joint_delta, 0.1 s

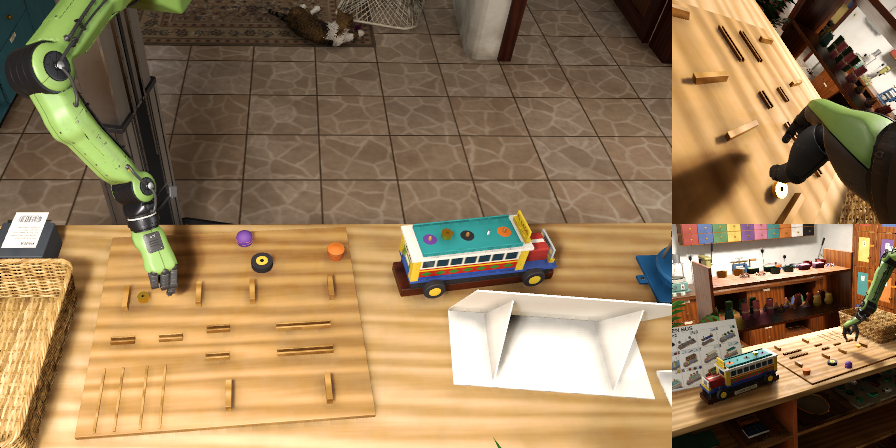R joints -64 81 95 -34 121, 215 -586 79, -10 -3 -99, 66 -75 -4, 24, tips 15 19 125, 15 74 125, 6 44 75, -10 40 66. Torso joints 893. Base. Camera 671 -1399 1172, -8 69 -72, 99 15 4

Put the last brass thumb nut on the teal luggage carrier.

R502498500500498501t500500500i500500500m500500500r500500501 B471500482
